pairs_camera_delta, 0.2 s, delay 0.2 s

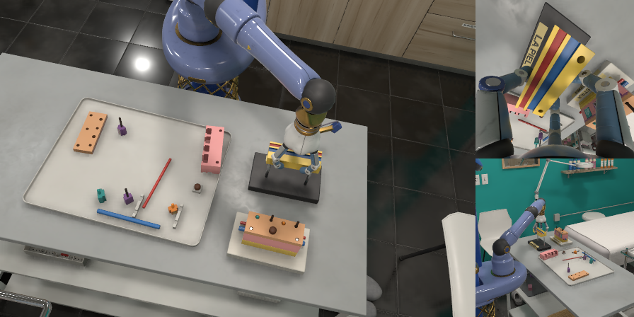R 146 7 1067, -9 55 83, -17 82 -55, 60, tips 0 -47 147, 27 18 146, -30 18 146. Base. Camera 1805, 9 -55 -83

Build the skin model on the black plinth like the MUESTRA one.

position x=-3 y=-1 z=+8 rotation rx=+0.2 ry=+0.0 rz=+0.2 grip=-15 thumb thumb_x=+0 thumb_y=+13 thumb_z=-2 index index_x=-3 index_y=-9 index_z=-1 middle middle_x=+0 middle_y=-7 middle_z=-1
